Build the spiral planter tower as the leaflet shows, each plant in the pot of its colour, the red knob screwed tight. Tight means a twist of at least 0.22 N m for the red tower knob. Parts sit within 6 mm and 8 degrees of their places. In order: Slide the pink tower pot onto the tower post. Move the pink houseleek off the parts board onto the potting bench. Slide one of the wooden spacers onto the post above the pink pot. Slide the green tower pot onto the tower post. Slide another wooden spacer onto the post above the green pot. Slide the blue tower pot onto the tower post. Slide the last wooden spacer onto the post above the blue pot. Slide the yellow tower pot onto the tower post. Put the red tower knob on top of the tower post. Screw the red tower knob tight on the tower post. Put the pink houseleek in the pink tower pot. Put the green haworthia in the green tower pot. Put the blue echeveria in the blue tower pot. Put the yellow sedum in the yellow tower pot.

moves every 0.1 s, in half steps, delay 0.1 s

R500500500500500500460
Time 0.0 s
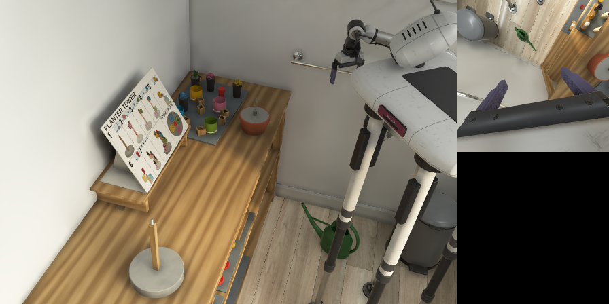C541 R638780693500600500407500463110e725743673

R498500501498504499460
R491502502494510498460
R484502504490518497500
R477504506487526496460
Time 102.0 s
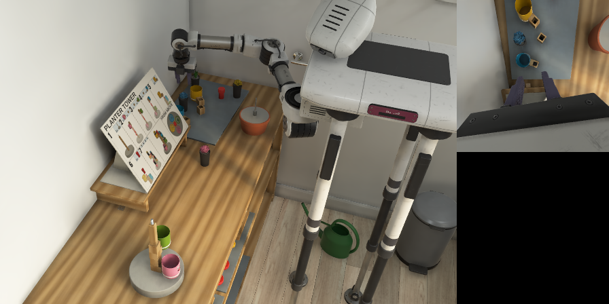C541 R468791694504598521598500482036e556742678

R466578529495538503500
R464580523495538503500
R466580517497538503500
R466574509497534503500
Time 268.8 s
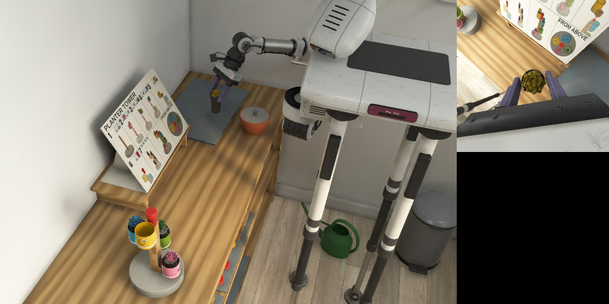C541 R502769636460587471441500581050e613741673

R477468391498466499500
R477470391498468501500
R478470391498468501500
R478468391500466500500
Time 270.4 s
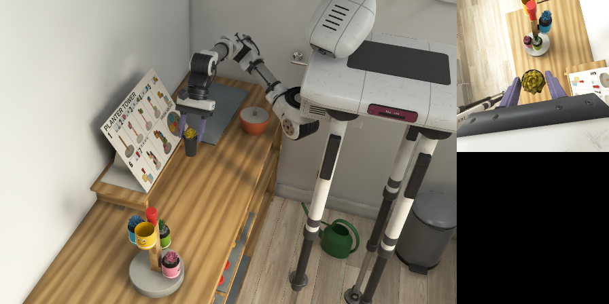C541 R485747544486587452404501528050e525725656

R473484389e412510405
R474488392e426504400
R474490392e433508396
R472494391e446504396
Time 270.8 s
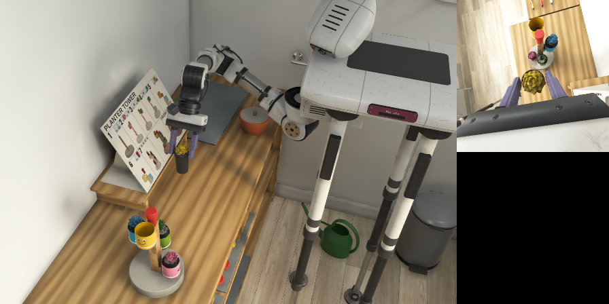C541 R480744521486587452404501528050e507726635

R472500391
R472506391
R474512392e465516395
R474526398e467532402
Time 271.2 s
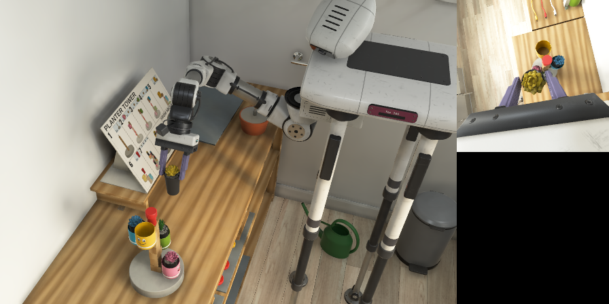C541 R476744498486587452404501528050e498725613

R475546411
R482554434
R489550461
R493538483
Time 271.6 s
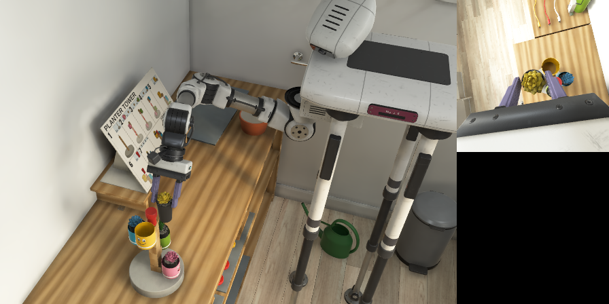C541 R472753481486587452404500529050e493731595

hold
R499504502
hold
R499500502500498500500
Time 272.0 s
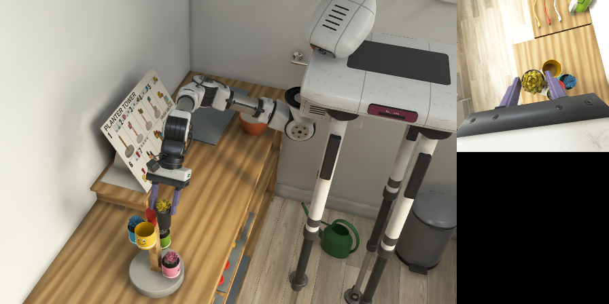C541 R472757480486587452404500529050e492733594

hold
R500500500500500500500
hold
hold
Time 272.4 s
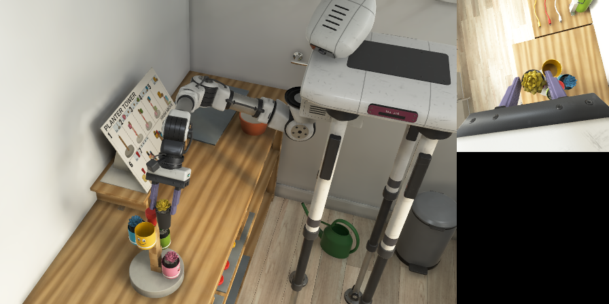C541 R472757480486587452404500528050e492733594

R476500497
R449502495
R433508492
R435518493
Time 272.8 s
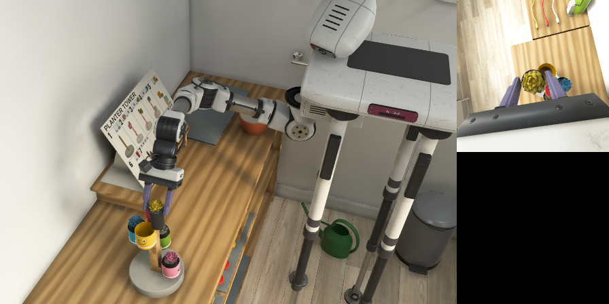C541 R465757479486587452404501528050e492734592

R457534496
R484552497
R498560499
R502556501
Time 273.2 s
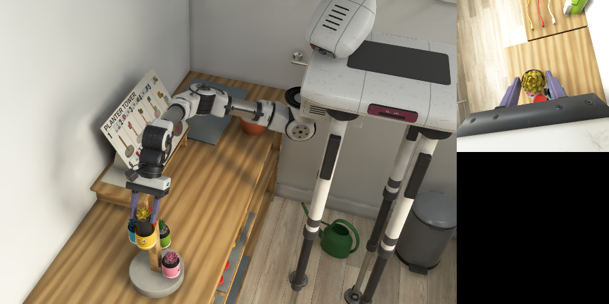C541 R458765478486587452404500528050e491738590

R500546500
R500534500
R500518500
hold
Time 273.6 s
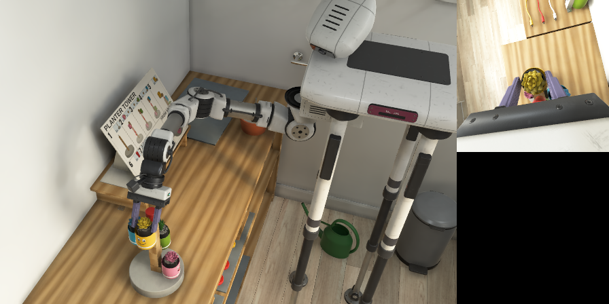C541 R458774478486587452404500528050e490743591

hold
R500502500500500500518
hold
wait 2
R500500500
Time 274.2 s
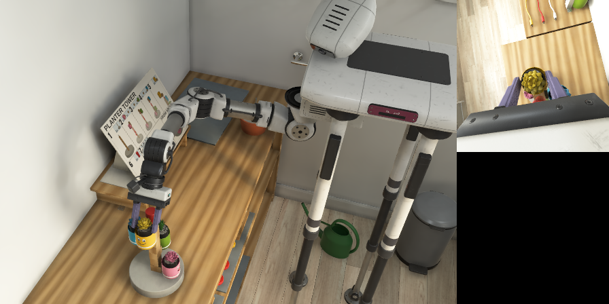C541 R458774478486586452404500528058e490743592

hold
R500486500
R500468500
R500448500
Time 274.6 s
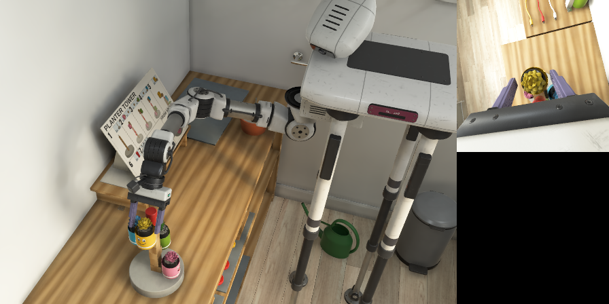C541 R458774478486586452404500528068e490743592

R499434502
R500426513493500502500
R500424527486500504500
R500430550479500508500
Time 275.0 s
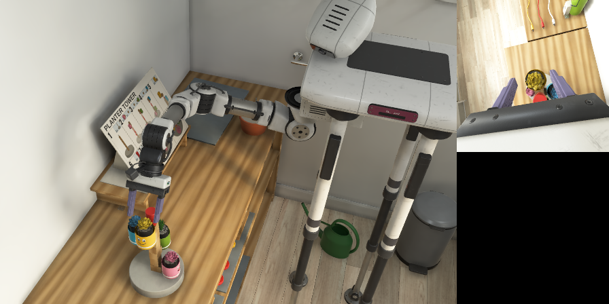C541 R458761478486586450404500528068e491737591

R502444570472500508500e507522602
R501464588468500509500
R503480595468500509500
R503492595468500509500
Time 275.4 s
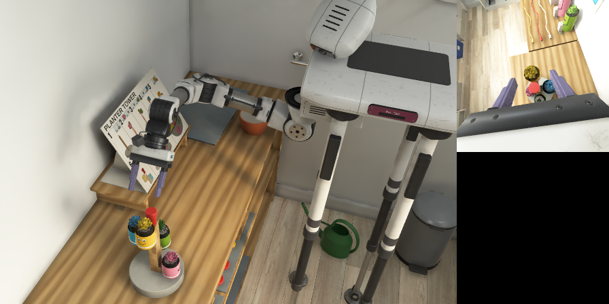C541 R457749492481574435404500528068e492740611

R504496591470498510500
R502496578475498507500
R501494559482500505500
R502496534489500503500
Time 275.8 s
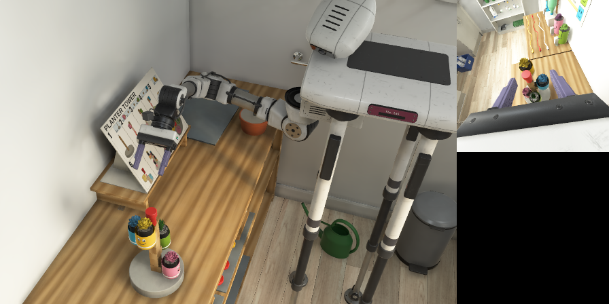C541 R457747511477557421404500528068e499754634

R500498515
R499500502
hold
hold
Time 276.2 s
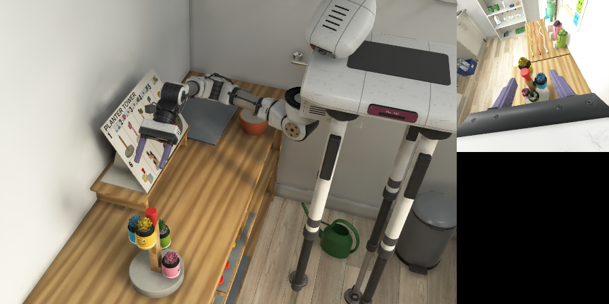C541 R457747516476553418404500528068e501758639

hold
hold
hold
hold
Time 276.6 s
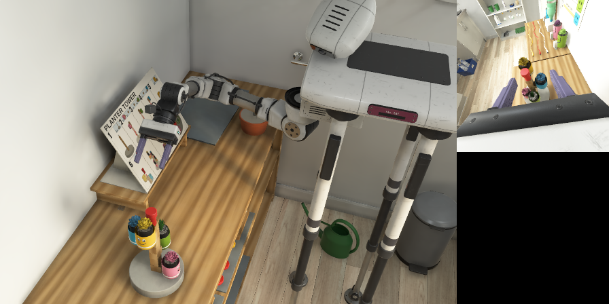C541 R457747515476553419404500528068e501758638

hold
hold
hold
hold
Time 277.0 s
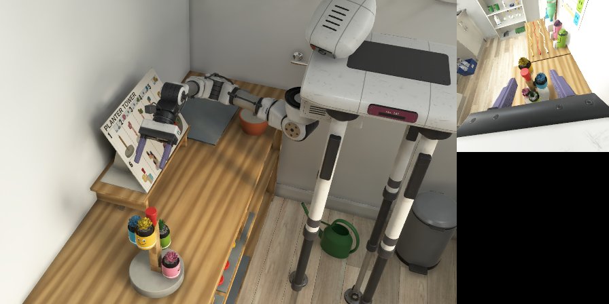C541 R457747515476553419404500528068e501758638

done
